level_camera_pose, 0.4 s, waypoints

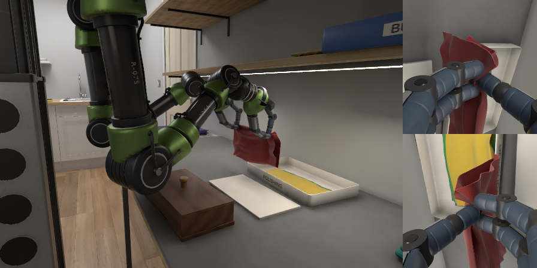R 218 153 792, 45 87 22, -78 50 -38, 0, tips 0 1 142, 12 13 143, -12 11 146. L 127 160 948, 45 87 22, 78 -50 38, 0, tips 0 15 143, 12 4 144, -12 4 144. Base. Camera 1147, 0 20 98, 100 -1 0
R555538448545587522422550462000t500500500i500500500m500500500 L532540487545587522578450538000t500500500i500500500m500500500 B500500500

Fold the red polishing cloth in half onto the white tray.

Rt500517489i500490496m500482492 L532540487545587522578450538001t500484492i500514493m500512493 B500426500
